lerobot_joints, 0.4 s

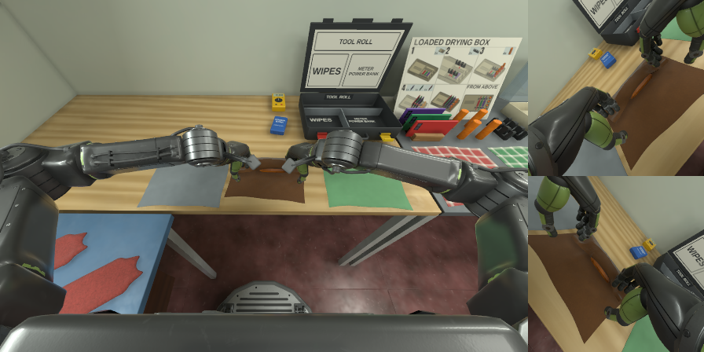R joints 70 45 -78 122 -135 74 -123, 457 -97 55, 3 1 -100, 93 37 3, 41, tips 15 19 124, 21 75 125, 4 75 125, -13 76 122, -28 78 110. L joints 78 40 -87 119 46 -71 65, 464 70 55, 2 -2 -100, -94 34 -3, 41, tips 15 -19 124, 21 -75 126, 4 -75 125, -12 -76 122, -28 -78 109. Torso joints 342. Base. Head 0 52. Camera 97 0 503, 61 0 -79, 0 -100 0
{"right_j1.pos": 70.0, "right_j2.pos": 44.6, "right_j3.pos": -77.6, "right_j4.pos": 122.2, "right_j5.pos": -134.8, "right_j6.pos": 73.5, "right_j7.pos": -123.0, "right_grip.pos": 43, "right_thumb_x.pos": 14.9, "right_thumb_y.pos": 19.0, "right_thumb_z.pos": 124.3, "right_index_x.pos": 21.1, "right_index_y.pos": 75.1, "right_index_z.pos": 125.2, "right_middle_x.pos": 4.1, "right_middle_y.pos": 75.3, "right_middle_z.pos": 125.0, "right_ring_x.pos": -12.7, "right_ring_y.pos": 76.1, "right_ring_z.pos": 122.0, "right_little_x.pos": -27.8, "right_little_y.pos": 78.2, "right_little_z.pos": 109.7, "left_j1.pos": 78.5, "left_j2.pos": 39.9, "left_j3.pos": -87.3, "left_j4.pos": 119.5, "left_j5.pos": 45.7, "left_j6.pos": -71.3, "left_j7.pos": 65.3, "left_grip.pos": 43, "left_thumb_x.pos": 14.8, "left_thumb_y.pos": -19.0, "left_thumb_z.pos": 124.2, "left_index_x.pos": 20.8, "left_index_y.pos": -75.0, "left_index_z.pos": 125.6, "left_middle_x.pos": 3.8, "left_middle_y.pos": -75.2, "left_middle_z.pos": 125.4, "left_ring_x.pos": -12.4, "left_ring_y.pos": -75.7, "left_ring_z.pos": 122.1, "left_little_x.pos": -27.6, "left_little_y.pos": -77.8, "left_little_z.pos": 109.4, "t1.pos": 342.0, "forward.pos": 0.0, "left.pos": 0.0, "turn_left.pos": 0.0, "pan.pos": 0.1, "tilt.pos": 52.1}

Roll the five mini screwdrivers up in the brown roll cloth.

{"right_j1.pos": 70.8, "right_j2.pos": 45.4, "right_j3.pos": -77.0, "right_j4.pos": 126.4, "right_j5.pos": -134.0, "right_j6.pos": 76.4, "right_j7.pos": -120.8, "right_grip.pos": 48, "right_thumb_x.pos": 14.9, "right_thumb_y.pos": 16.1, "right_thumb_z.pos": 124.3, "right_index_x.pos": 21.1, "right_index_y.pos": 76.8, "right_index_z.pos": 125.2, "right_middle_x.pos": 4.1, "right_middle_y.pos": 77.8, "right_middle_z.pos": 125.0, "right_ring_x.pos": -12.7, "right_ring_y.pos": 77.0, "right_ring_z.pos": 122.0, "right_little_x.pos": -27.7, "right_little_y.pos": 79.1, "right_little_z.pos": 109.7, "left_j1.pos": 79.1, "left_j2.pos": 41.6, "left_j3.pos": -86.4, "left_j4.pos": 123.5, "left_j5.pos": 46.7, "left_j6.pos": -73.6, "left_j7.pos": 66.4, "left_grip.pos": 48, "left_thumb_x.pos": 14.8, "left_thumb_y.pos": -16.1, "left_thumb_z.pos": 124.2, "left_index_x.pos": 20.8, "left_index_y.pos": -76.9, "left_index_z.pos": 125.6, "left_middle_x.pos": 3.8, "left_middle_y.pos": -76.9, "left_middle_z.pos": 125.4, "left_ring_x.pos": -12.4, "left_ring_y.pos": -78.2, "left_ring_z.pos": 122.1, "left_little_x.pos": -27.6, "left_little_y.pos": -79.5, "left_little_z.pos": 109.4, "t1.pos": 342.0, "forward.pos": -0.2, "left.pos": 0.0, "turn_left.pos": 0.0, "pan.pos": 0.1, "tilt.pos": 52.1}
